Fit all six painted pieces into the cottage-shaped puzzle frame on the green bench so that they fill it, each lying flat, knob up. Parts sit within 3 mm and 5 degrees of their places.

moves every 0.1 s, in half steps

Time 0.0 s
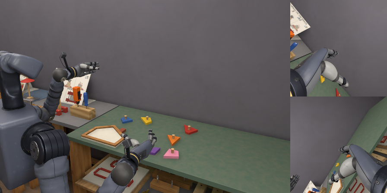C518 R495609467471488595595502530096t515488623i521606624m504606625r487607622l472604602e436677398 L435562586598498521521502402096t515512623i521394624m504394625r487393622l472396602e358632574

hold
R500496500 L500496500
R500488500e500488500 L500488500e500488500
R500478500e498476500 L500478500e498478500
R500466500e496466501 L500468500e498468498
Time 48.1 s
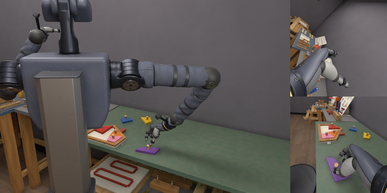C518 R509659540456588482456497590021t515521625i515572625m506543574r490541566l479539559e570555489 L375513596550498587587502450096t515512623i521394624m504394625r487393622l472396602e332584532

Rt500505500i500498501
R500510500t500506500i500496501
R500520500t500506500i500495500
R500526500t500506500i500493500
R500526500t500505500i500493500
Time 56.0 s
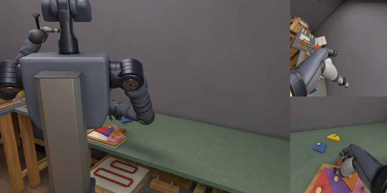C518 R459650602489588546596497529021t515522624i515572625m506543574r490540566l478539559e506614528 L375513596550498587587502450096t515512623i521394624m504394625r487393622l472396602e332584532

R584486567502492502500e562474506
R586496567502492500500e558474503
R586502565504492499500e553472502
R586506565504492501500
R586510567502492502500
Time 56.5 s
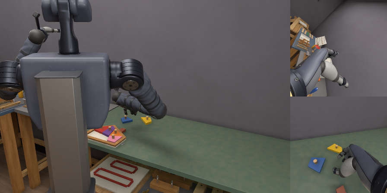C518 R482649620485587547593497536021t515522624i515572625m506543574r490540566l479539560e521607530 L375513596550498587587502450096t515512623i521394624m504394625r487393622l472396602e332584532

R586514567502492502500
R586518565502492502500
R581522560504492501500e518478509
R572526555504492501500e509480513
R557530542e498490513
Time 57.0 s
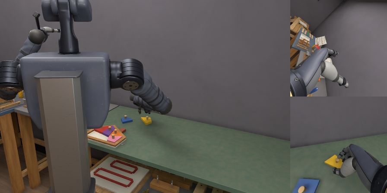C518 R504654637481586547590497543021t515522624i515572625m506543574r490540566l479539560e526601532 L375513596550498587587502450096t515512623i521394624m504394625r487393622l472396602e332584532

R538530527502498500500
R519524515
R507512505
R500502500500500500500
hold
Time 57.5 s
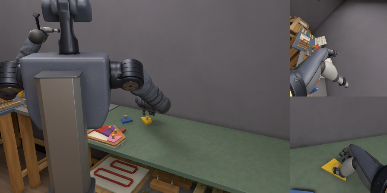C518 R509659641480586548590497544021t515522624i515572625m506543574r490540566l479539560e525601533 L375513596550498587587502450096t515512623i521394624m504394625r487393622l472396602e332584532

hold
R498512500t500505500i500496500
R498522498
R498526498t500505500
R500526498t500504500i500496500
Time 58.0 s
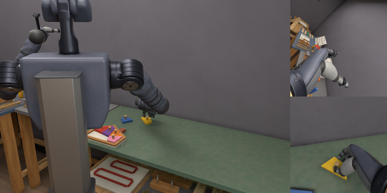C518 R509663641480586548590497544014t515527624i515568625m506543574r490540566l479539560e523602533 L375513596550498587587502450096t515512623i521394624m504394625r487393622l472396602e332584532

R500522500t500504500
R500514500t500504500i500496500
R500506500t500504500i500496500
Rt499504500i500496500
Rt499504500i500496500
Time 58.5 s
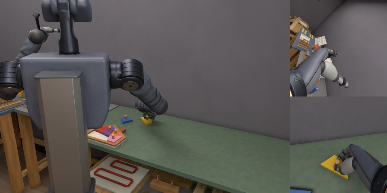C518 R509666641480586548590497544006t515532625i515562625m506543574r490540566l479539560e521603533 L375513596550498587587502450096t515512623i521394624m504394625r487393622l472396602e332584532

Rt499505500i500496500
Rt500505500i500496500
Rt500502499i500498499
Rt501506498i501494498m500500498r500500498l500500499
Rt502510496i502490496m500500497r500500497l500500497
R500496500t502511496i502490497l501500497
